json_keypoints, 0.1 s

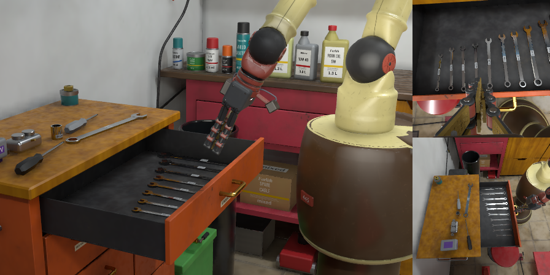R 484 12 184, 32 -31 -90, -71 -71 -1, 0. Camera 979 1196 602, -35 -89 -30, -93 37 1
{"arm": {"points": [445.4, 48.5, 291.9, 491.0, 18.8, 184.5, 476.8, 4.7, 184.3]}}

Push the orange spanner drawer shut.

{"arm": {"points": [435.0, 94.7, 264.9, 478.5, 67.4, 156.0, 464.0, 52.9, 155.8]}}
